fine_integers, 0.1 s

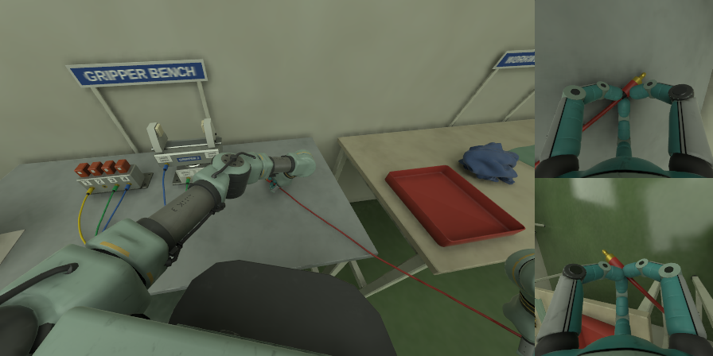R 188 -551 97, -26 -51 -82, 38 73 -57, 2, tips 0 -8 130, 9 2 134, -9 2 135. L 645 73 7, 31 48 -82, 44 69 57, 11, tips 0 18 132, 10 -5 133, -10 -5 133. Base. Camera 104 8 610, 68 11 -73, 15 -99 0
18759,-55065,9689,-6776,-27927,8763,208,0,-835,13000,924,202,13435,-917,154,13472,64463,7293,665,7982,27317,8576,1084,0,1770,13226,1015,-519,13348,-981,-531,13320,0,0,0

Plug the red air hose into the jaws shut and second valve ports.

18766,-55057,9705,-6775,-27925,8759,0,0,-623,12934,-369,-195,12515,368,-236,12609,64451,7386,491,7953,27344,8559,800,0,1752,13261,815,-419,13248,-881,-431,13220,1,2,-5
